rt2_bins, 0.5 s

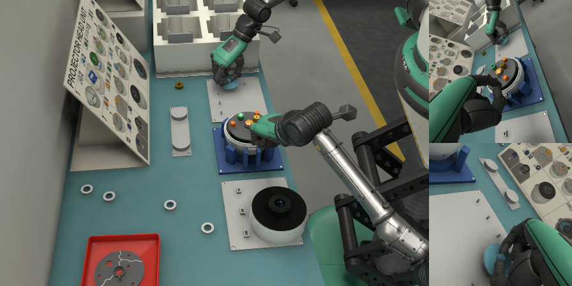R 510 -242 817, 0 0 -100, 78 62 0, 1, tips 18 34 105, 19 57 107, 7 44 72, -10 40 64, -21 39 58. L 403 138 928, 3 -4 -100, -43 90 -5, 0, tips 33 -78 95, 29 -110 122, 5 -40 64, -10 -37 59, -22 -38 55. Base. Camera 502 860 1672, 3 -71 -71, -100 -4 0

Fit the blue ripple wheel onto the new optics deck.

0 128 128 165 128 128 128 255 128 131 127 129 126 127 128 128 124 128 128 125 128 128 126 128 128 128 128 128 128 255 128 128 128 128 128 128 128 128 128 128 128 128 128 128 128 128 128 128
